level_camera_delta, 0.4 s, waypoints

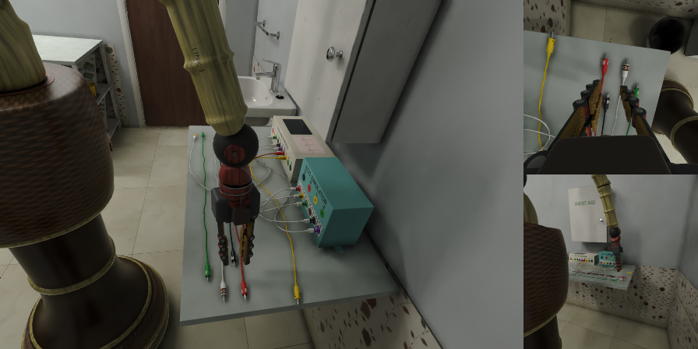R -3 521 379, 6 99 -12, -93 1 -36, 34. Base. Camera 604, 7 60 80, 99 -11 0

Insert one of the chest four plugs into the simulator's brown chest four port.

R480504460499522500500 B501500500
